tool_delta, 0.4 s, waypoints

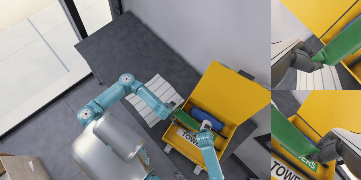R 352 1161 224, 0 100 0, 58 0 81, 0, tips 16 35 126, 21 49 125, 6 49 126. L 187 1161 350, 0 100 0, -64 0 -77, 0, tips 17 -38 125, 21 -53 126, 6 -46 125. Base. Camera 1339, -4 92 39, 100 4 0

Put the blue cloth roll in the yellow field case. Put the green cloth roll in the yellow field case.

R500500500t503535484i497478489m499489494 L500500500t502468485i498522489m499510494 B498490501
